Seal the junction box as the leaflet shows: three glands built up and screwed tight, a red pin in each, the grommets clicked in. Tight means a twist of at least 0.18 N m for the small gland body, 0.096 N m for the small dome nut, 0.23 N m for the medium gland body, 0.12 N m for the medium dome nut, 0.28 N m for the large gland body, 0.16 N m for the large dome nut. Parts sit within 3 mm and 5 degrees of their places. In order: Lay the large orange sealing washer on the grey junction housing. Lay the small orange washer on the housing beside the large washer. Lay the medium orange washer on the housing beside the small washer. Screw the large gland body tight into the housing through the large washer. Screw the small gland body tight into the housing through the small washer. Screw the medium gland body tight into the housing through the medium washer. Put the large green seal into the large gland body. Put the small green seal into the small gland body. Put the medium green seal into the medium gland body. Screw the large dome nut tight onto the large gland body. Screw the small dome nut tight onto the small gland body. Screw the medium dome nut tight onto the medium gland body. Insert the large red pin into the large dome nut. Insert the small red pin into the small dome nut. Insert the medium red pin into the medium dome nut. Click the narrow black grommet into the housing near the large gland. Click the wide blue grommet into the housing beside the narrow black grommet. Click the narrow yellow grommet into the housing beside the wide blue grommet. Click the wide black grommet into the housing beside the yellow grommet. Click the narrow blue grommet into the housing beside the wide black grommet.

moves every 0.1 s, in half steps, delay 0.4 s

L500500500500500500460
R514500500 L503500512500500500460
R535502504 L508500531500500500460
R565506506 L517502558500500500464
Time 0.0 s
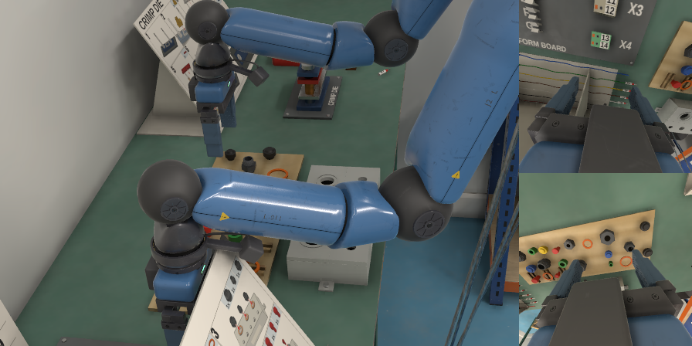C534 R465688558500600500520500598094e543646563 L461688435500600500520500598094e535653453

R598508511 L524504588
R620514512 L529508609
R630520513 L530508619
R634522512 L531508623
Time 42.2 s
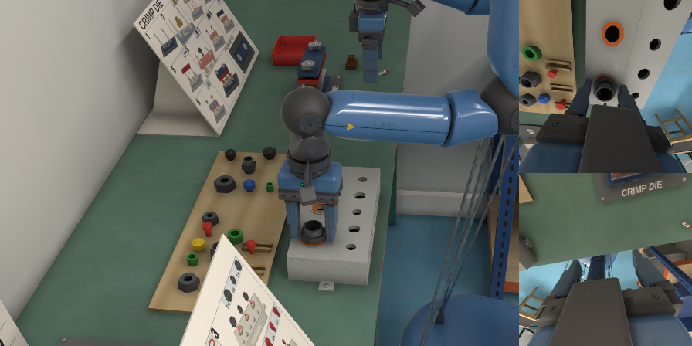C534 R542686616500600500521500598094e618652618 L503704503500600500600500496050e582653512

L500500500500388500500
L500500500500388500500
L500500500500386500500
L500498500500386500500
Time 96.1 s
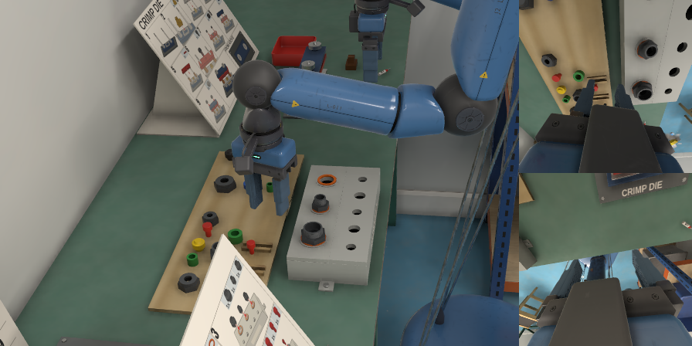C534 R542686616500600500521500598094e618652618 L482698514500600501595500468040e560651512

L464514484500408502500
L474512489500416502500
L483510494500430500500
L489510495500450500500
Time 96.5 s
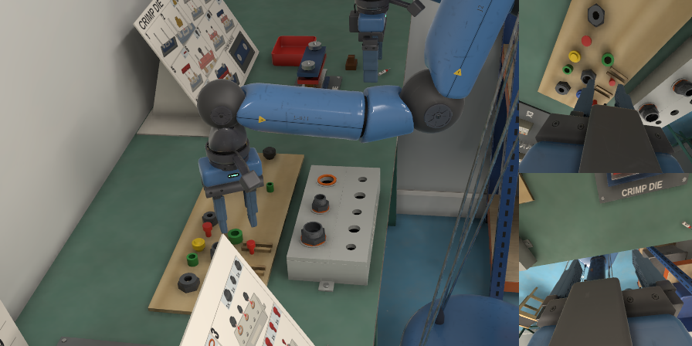C534 R542686615500600500521500598094e618652618 L469702509501600500591499541040e548647511

L494508497498470500500
L498508498500484500500
L498508500
L500506500
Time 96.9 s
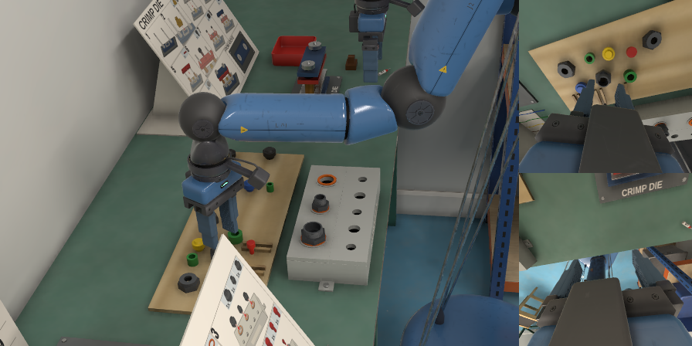C534 R542686615500600500521500598094e618652618 L464705506500600501553499585040e543646510

hold
hold
hold
L500514502
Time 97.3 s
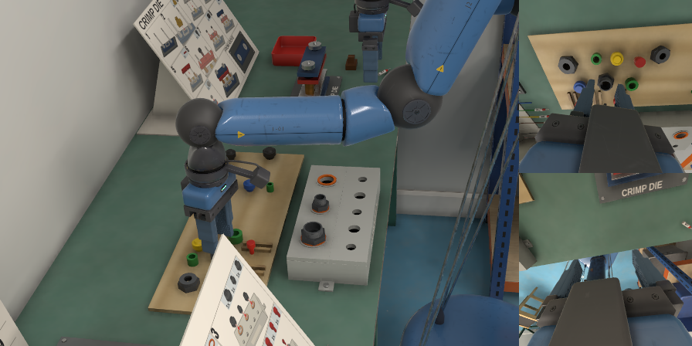C534 R542686616500600500521500598094e618652618 L463707506500600501544499590040e543645510

L500530502
L500528500
L500518500
L500508500
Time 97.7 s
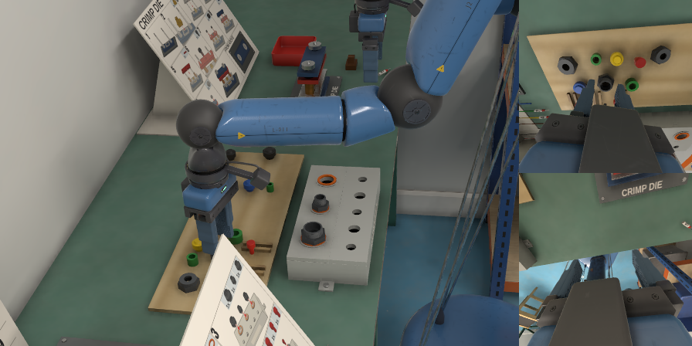C534 R542686616500600500521500598094e618652618 L463708506500600501544499590040e543645510

hold
hold
L502500500498500500460
hold
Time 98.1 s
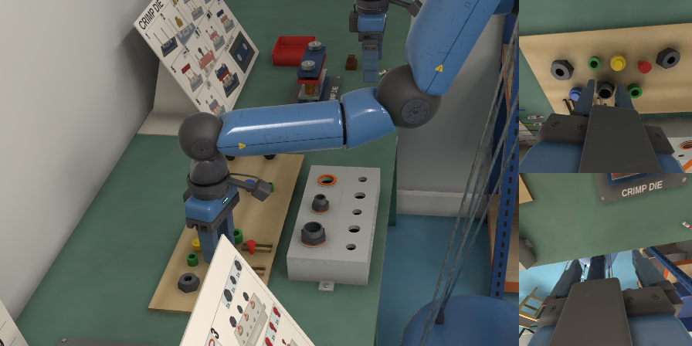C534 R542686615500600500521500598094e618652618 L463713506500600501544499590040e542645510

hold
hold
hold
hold
hold
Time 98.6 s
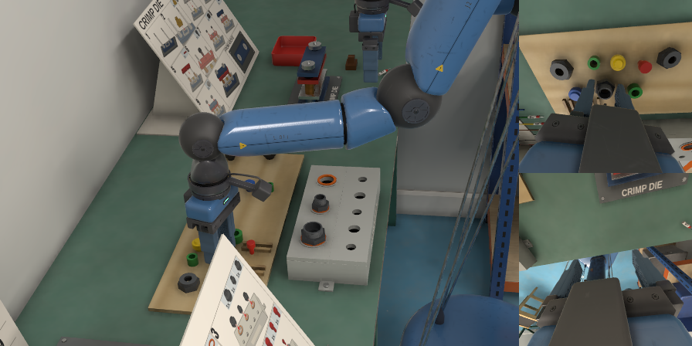C534 R542686616500600500521500598094e618652618 L463713506500600500544500590032e543645510

hold
L500488500
L500474500
L500458500
L502448502502496500500
L516448512502486500500
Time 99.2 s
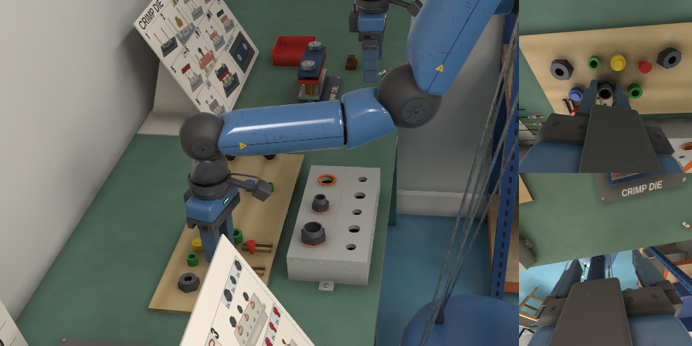C534 R542686616500600500521500598094e618652618 L463712506500600500544500590031e543645510

L531456524500474500500
L545470535500456500500
L556484544500438498500
L558494547500422498500
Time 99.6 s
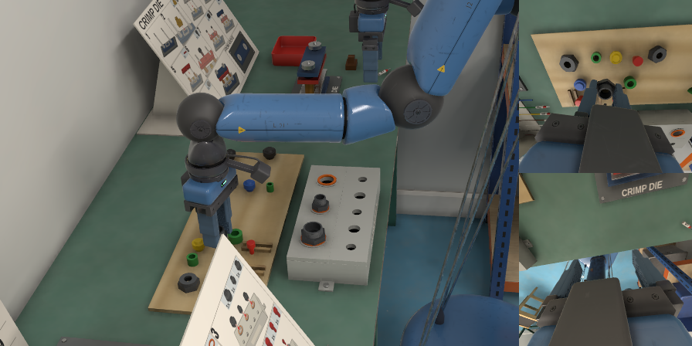C534 R542686615500600500521500598094e618652618 L465702507500600501540500592031e545646510

L558498547500410500500
L560500547502404500500
L560502545502404500500
L558502545500404500500
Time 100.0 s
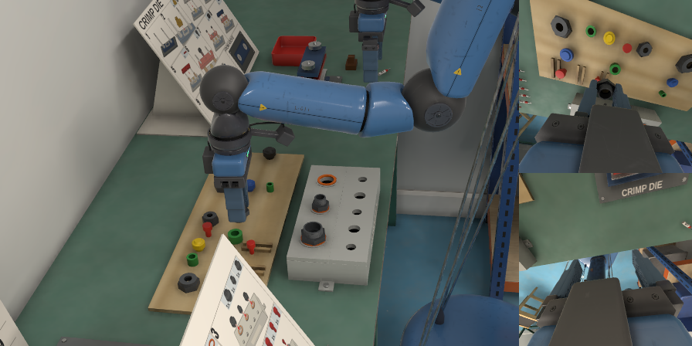C534 R542686616500600500521500598094e618652618 L476697516500600500495500600031e555650513

L558500547500404500500
L558500547502404500500
L558500545502404500500
L556500544502404500500
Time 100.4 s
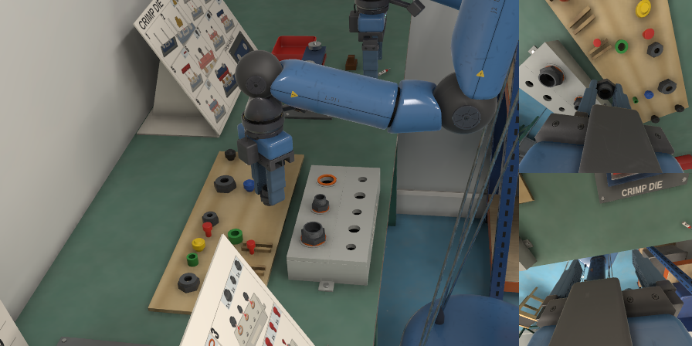C534 R542686615500600500521500598094e618652618 L489697527499600499429500570031e567652514

L553502542502404500500
L545504535500406498500
L533504526500412498500
L524504519502426500500
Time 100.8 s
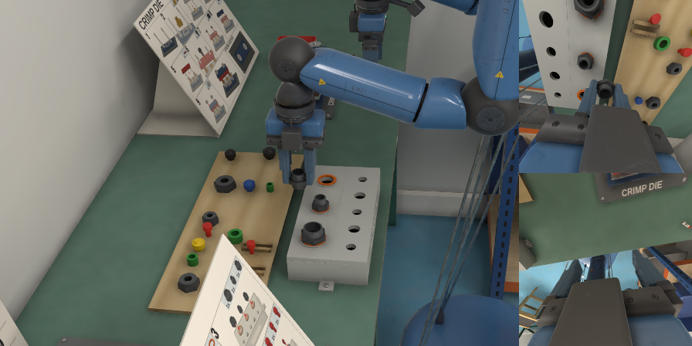C534 R542686616500600500521500598094e618652618 L502697537499600500400499504031e577653513

L518506514502442500500
L511506509500462500500
L507506505500478500500
L504508503500490500500
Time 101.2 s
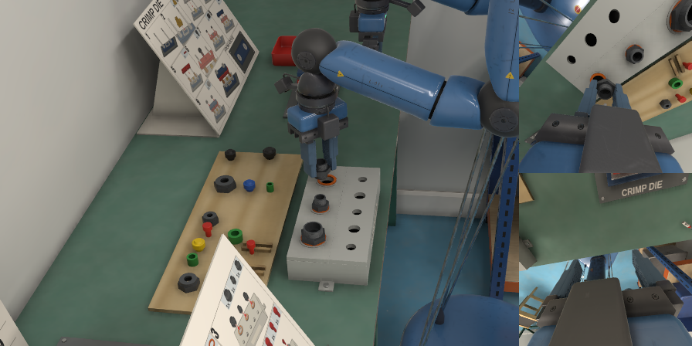C534 R542686616500600500521500598094e618652618 L510698543500600500419500442031e582653511

L502506502
L500504500
hold
hold
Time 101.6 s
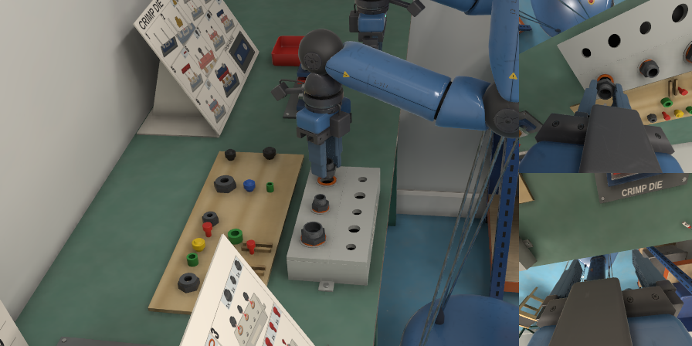C534 R542686615500600500521500598094e618652618 L512700545500600500432500427031e583653510

hold
L500502500
L500506500
L498508500
L498506500
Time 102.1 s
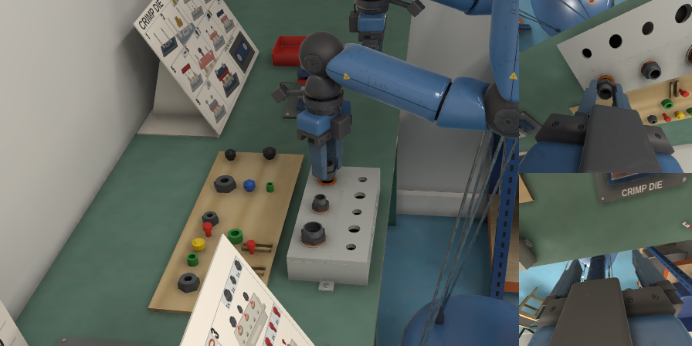C534 R542686616500600500521500598094e618652618 L512700545500600500432500427031e583653510

L500506500
hold
L500504500
L500504500
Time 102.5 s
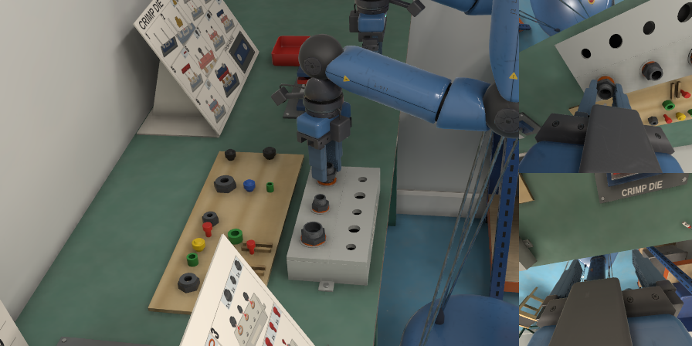C534 R542686616500600500521500598094e618652618 L512702545500600500432500427031e583653510

L500504500
L500504500
hold
hold
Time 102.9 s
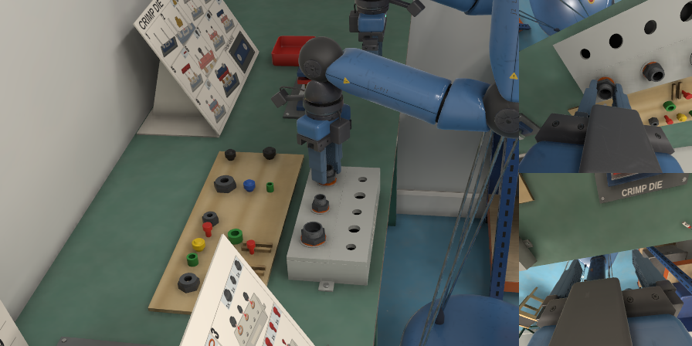C534 R542686616500600500521500598094e618652618 L512703545500600500432500427031e583653510

L500504500500522500500
L500504500500548500500
L500504500500576500500
L500504500500598500500
L500504500500606500500
L500504500500608500500
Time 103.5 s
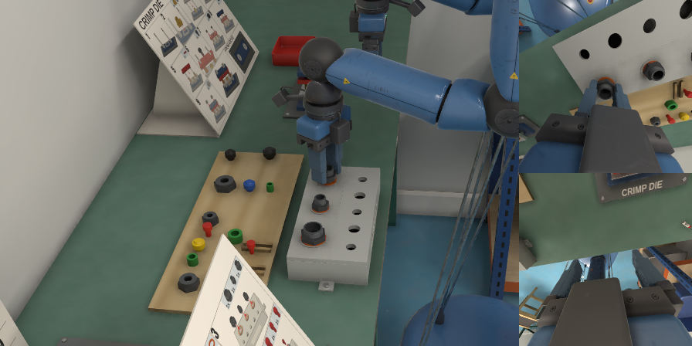C534 R542686616500600500521500598094e618652618 L512703545500600500424500435031e583653510

L500504500500608500500
L500504500500608500500
L500504500500610500500
L500504500500610500500
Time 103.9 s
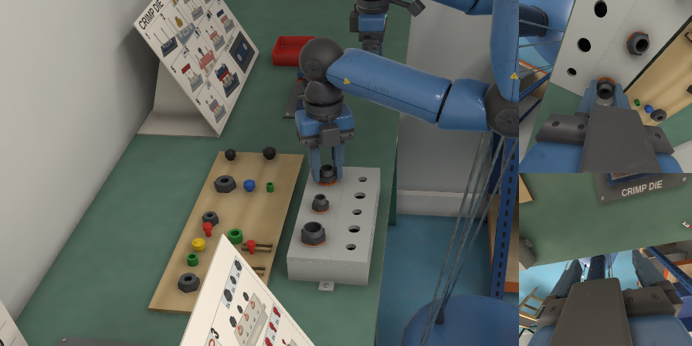C534 R542686616500600500521500598094e618652618 L512703545500600500400500503031e583653510

L500504500500608500500
L500504500500608500500
L500504500500608500500
L500504500500610500500
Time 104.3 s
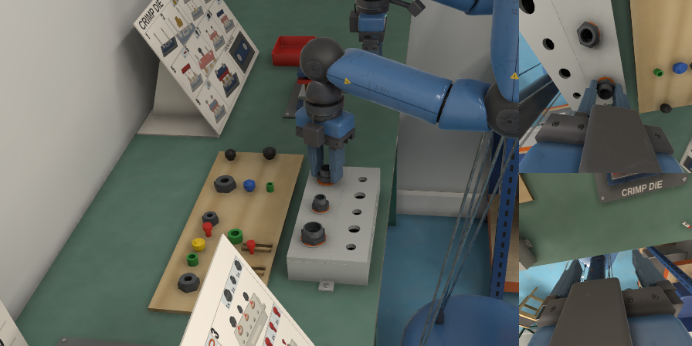C534 R542686615500600500521500598094e618652618 L512703545500600500435500576031e583653510

L500504500500610500500
L500504500500608500500
L500504500500608500500
L500502500500610500500
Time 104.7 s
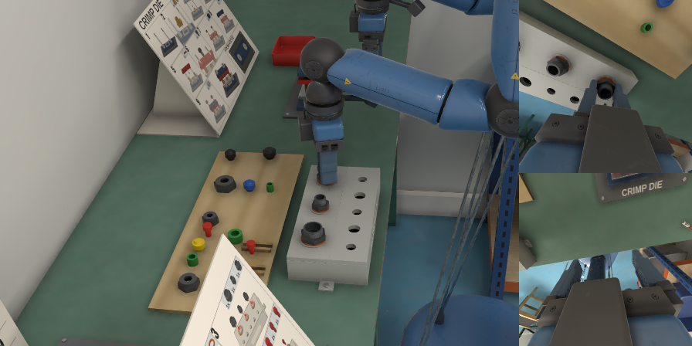C534 R542686615500600500521500598094e618652618 L512703545500600500512500599031e583653510

L500502500500610500500
L500502500500608500500
L500502500500608500500
L500502500500608500500
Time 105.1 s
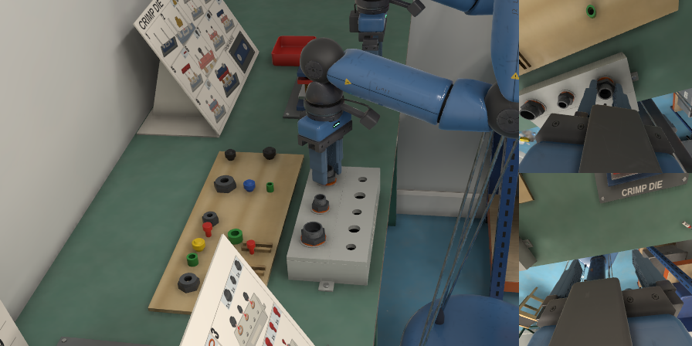C534 R542686615500600500521500598094e618652618 L512703545500600500581500558031e583653510

L500502500500608500500
L500502502500608500500
L500502502500608500500
L500502500500608500500
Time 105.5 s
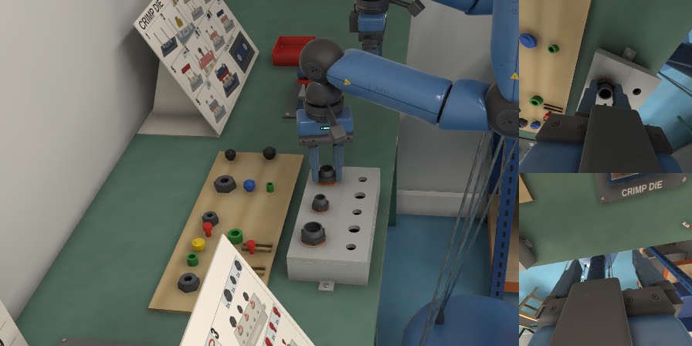C534 R542686616500600500521500598094e618652618 L512703545500600500598500479031e583653510

L500502500500608500500
L500502500500604500500
L500502500500584500500
L500502500500560500500
